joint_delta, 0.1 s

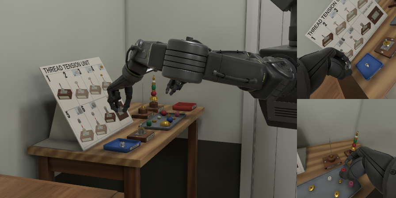R joints 86 53 -85 105 48 -64 108, 624 -201 113, 32 44 -84, 81 -59 0, 16, tips 13 19 104, 13 59 105, 6 36 62, -9 34 55, -19 34 49. L joints 128 71 -122 118 75 -62 50, 507 296 139, 0 0 -100, -100 2 0, 13, tips 12 -28 104, 20 -54 105, 4 -53 104, -8 -36 47, -18 -35 43. Torso joints 646. Base. Camera -281 1354 409, 54 -83 -18, -84 -54 0

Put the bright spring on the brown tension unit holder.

R503448504537496484519501t500500500i500500500m500501500r500500500l501500499 L500500500500500501500487t502486495i498509497m501506498r500501500l500500500 B500500500
